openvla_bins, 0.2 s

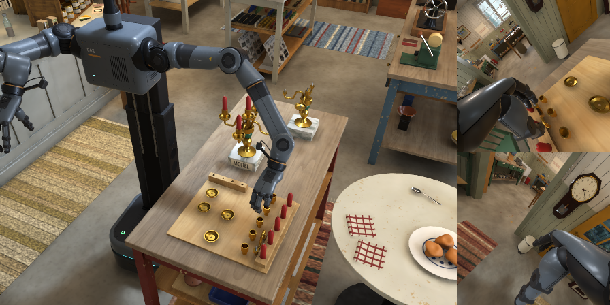R -665 -47 1293, 0 78 63, -35 59 -73, 96, tips 17 -13 122, 29 106 123, 6 107 125, -18 107 121. L 112 173 1425, 0 77 64, 52 -54 66, 42, tips 17 -17 124, 26 -76 125, 6 -76 124, -13 -41 66. Base. Camera 1205, 0 -78 -63

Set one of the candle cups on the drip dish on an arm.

128 128 128 128 128 128 255 128 128 128 128 128 128 128 128 128 128 128 128 116 158 135 127 102 108 94 128 122 127 128 131 128 128 131 128 128 128 126 128 128 128
